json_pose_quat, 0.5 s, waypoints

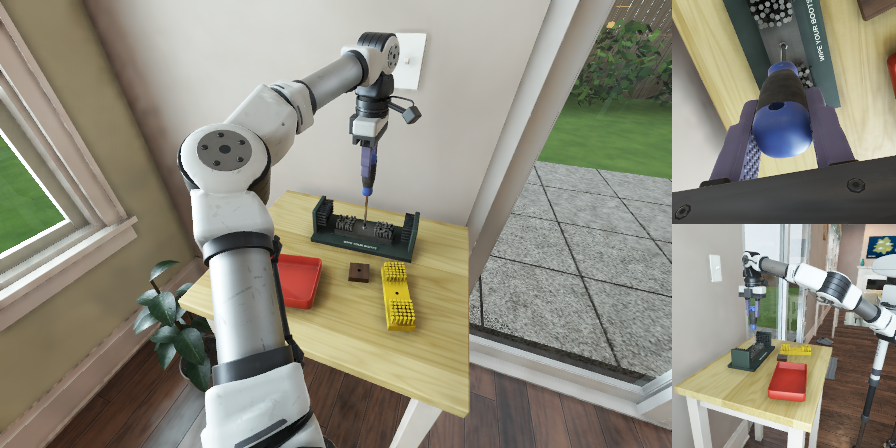R 792 -235 214, 1 -1 -100, -81 59 -1, 32. Base. Head -14 38. Camera 253 -21 503, 76 -19 -62, -25 -97 0
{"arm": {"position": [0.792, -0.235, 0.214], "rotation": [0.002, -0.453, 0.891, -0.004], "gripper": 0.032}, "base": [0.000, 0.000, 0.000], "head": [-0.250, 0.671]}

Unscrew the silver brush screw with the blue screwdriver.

{"arm": {"position": [0.792, -0.237, 0.218], "rotation": [0.003, -0.204, 0.979, -0.002], "gripper": 0.022}, "head": [-0.248, 0.671]}
